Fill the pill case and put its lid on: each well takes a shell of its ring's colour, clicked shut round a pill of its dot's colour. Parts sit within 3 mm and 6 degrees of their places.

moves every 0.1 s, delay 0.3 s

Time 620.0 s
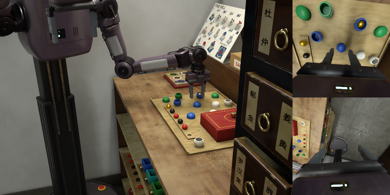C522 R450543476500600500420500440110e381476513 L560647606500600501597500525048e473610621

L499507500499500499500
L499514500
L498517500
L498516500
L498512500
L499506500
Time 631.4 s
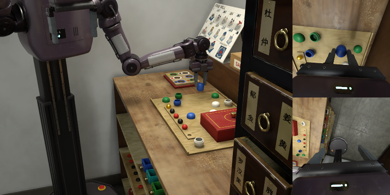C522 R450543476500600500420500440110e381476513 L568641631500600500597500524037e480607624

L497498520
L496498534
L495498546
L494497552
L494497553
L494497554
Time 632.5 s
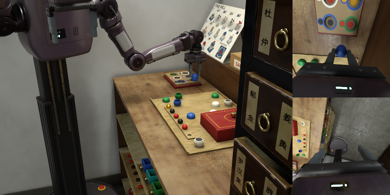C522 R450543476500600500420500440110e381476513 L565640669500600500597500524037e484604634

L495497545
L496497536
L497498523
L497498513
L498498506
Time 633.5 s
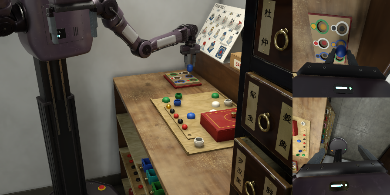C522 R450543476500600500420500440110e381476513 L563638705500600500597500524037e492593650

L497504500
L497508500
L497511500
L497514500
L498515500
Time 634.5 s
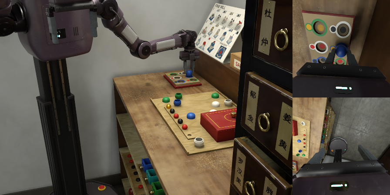C522 R450543476500600500420500440110e381476513 L563648706500600500597500525037e491594650

L499499500500500500500
hold
hold
hold
L498497500
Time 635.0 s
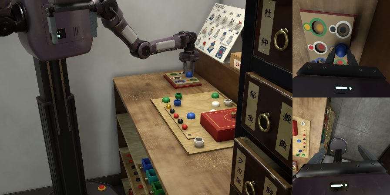C522 R450543476500600500420500440110e381476513 L563649705500600500597500525041e491594650

L498490500
L498484498500500500490
L497483490
L495486479
L493492464
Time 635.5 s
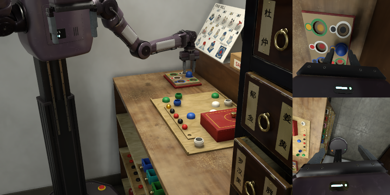C522 R450543476500600500420500440110e381476513 L563648705500600500597500525046e491594650

L491498453
L490500448
L490501447e481516472
L490501447
L489501447
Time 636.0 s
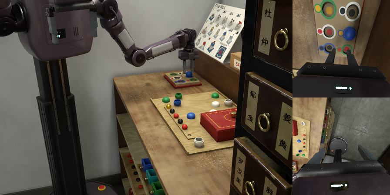C522 R450543476500600500420500440110e381476513 L559642688500600501597500525036e484602642

L489502447
L490502447
L490501447
L490501447
L490501447
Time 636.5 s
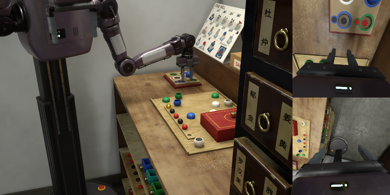C522 R450543476500600500420500440110e381476513 L554643658500600501597500525036e472609628

L490501447
L490501447
L490501447
L490501447
L490500447
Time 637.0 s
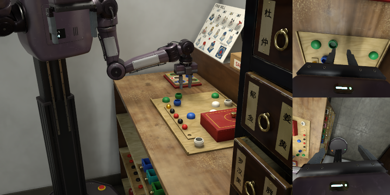C522 R450543476500600500420500440110e381476513 L548644631500600501597500525036e461612623

L490501447
L490501447
L490500447e506500491
L490500447
L490501447
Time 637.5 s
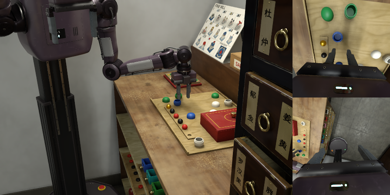C522 R450543476500600500420500440110e382476513 L542645598500600501597500525036e458612623

L491501449
L492500456
L493500465
L495500477
L497499488
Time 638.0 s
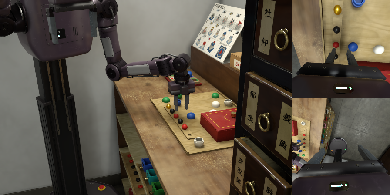C522 R450543476500600500420500440110e381476513 L537646571500600501597500525036e463612618

L498499495
L498499498
hold
L499499500
hold
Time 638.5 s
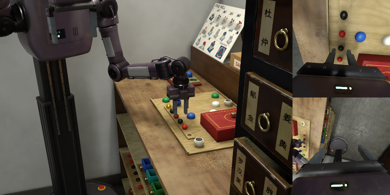C522 R450543476500600500420500440110e381476513 L535646559500600500597500525036e466611614

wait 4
L498499501
hold
hold
hold
L499507500
L499514500
L499516501
L499516501
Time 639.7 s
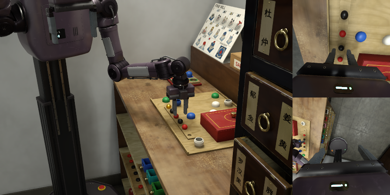C522 R450543476500600500420500440110e381476513 L535646559500600500597500525036e465611614

L498512500
L498506500
L499502500
hold
hold
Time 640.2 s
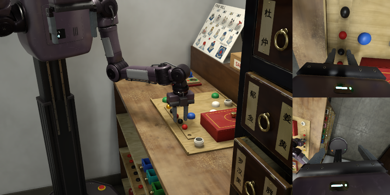C522 R450543476500600500420500440110e381476513 L535654559500600500597500525036e464611614

L499499501500500500485
hold
hold
hold
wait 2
L499498500
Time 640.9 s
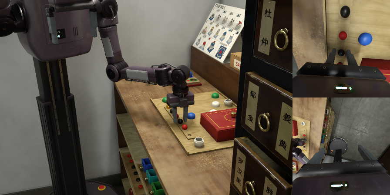C522 R450543476500600500420500440110e381476513 L535655559500600500597500525028e463611614

L499492499
L500485497
L503479489
L506477479
L510483468
L513491458
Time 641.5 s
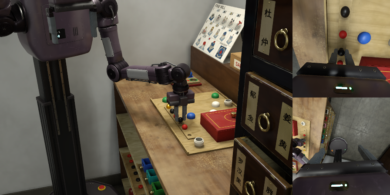C522 R450543476500600500420500440110e381476513 L535652559500600500597500525023e464611614

L514496454500501500500
L514497454
L513496455499501499500
L512496458499501499500
L510497465
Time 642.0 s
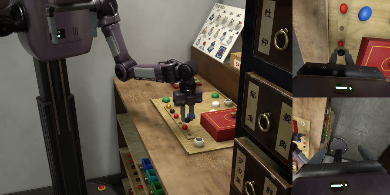C522 R450543476500600500420500440110e381476513 L540645542500600501597500524023e476606601

L508497473499501500500
L504498482
L501498491
L500499496
L500499499
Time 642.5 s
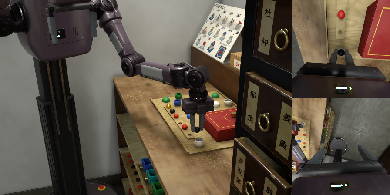C522 R450543476500600500420500440110e381476513 L547644518500600501597500523023e485595584

L499499500
hold
hold
hold
hold
L500504501500501499500
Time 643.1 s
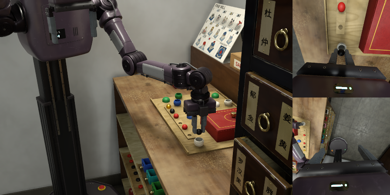C522 R450543476500600500420500440110e381476513 L548644515500600500598500522023e486593581

L500510502
L499513502
L499512501
L499509501
L499505501500500500511
hold
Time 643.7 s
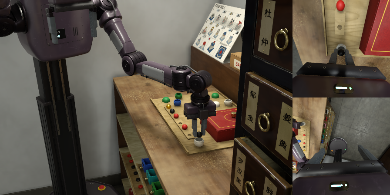C522 R450543476500600500420500440110e381476513 L548648515500600500598500521023e486593581

hold
hold
L499498501
L500492504
L502485508500500500514
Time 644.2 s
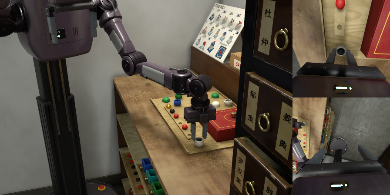C522 R450543476500600500420500440110e381476513 L549651515500600500598500521034e486593581

L506481520
L510480532
L514483540
L516487545
L517490546
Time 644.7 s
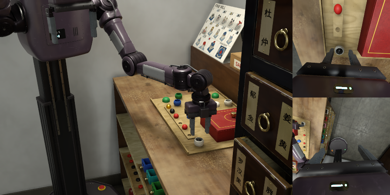C522 R450543476500600500420500440110e381476513 L550646519500600500598500521048e486594584

L517492546
L517493546
L516495546
L516499546
L516504546
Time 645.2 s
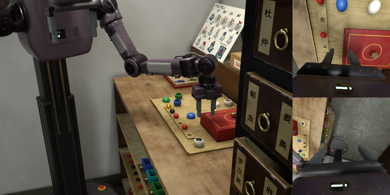C522 R450543476500600500420500440110e381476513 L560639543500600500598500521048e488599596

L516507544
L515510542
L512512534
L508513525
L505510516
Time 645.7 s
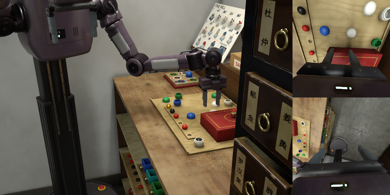C522 R450543476500600500420500440110e381476513 L571640568500600500598500521048e489601605

L502505509
L500502504
hold
hold
hold
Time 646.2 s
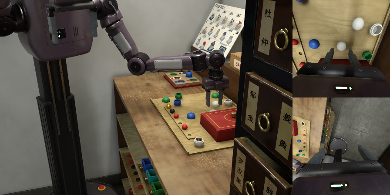C522 R450543476500600500420500440110e381476513 L576646581500600500598500521048e490602608

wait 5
L497506500
L496514501
L497518501
L499517501
L499512500
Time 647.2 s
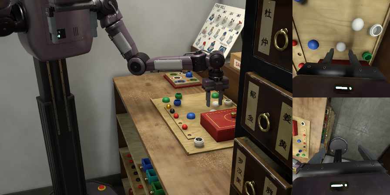C522 R450543476500600500420500440110e381476513 L576647581500600500598500521048e489602608

L498507500
hold
hold
L499499500500500500488
L499499500
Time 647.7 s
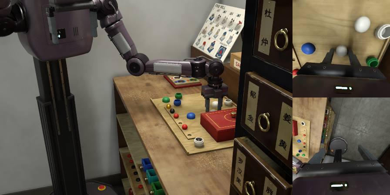C522 R450543476500600500420500440110e381476513 L575656581500600500598500521048e488602608

hold
hold
hold
L498498500500500500497
L498497500
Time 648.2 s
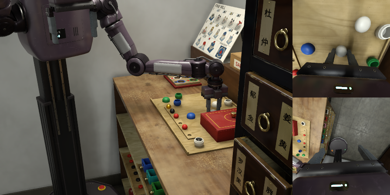C522 R450543476500600500420500440110e381476513 L575656581500600500598500521038e489602608

L498491500
L497483498
L494474489
L490468478
L486470469
L483477463
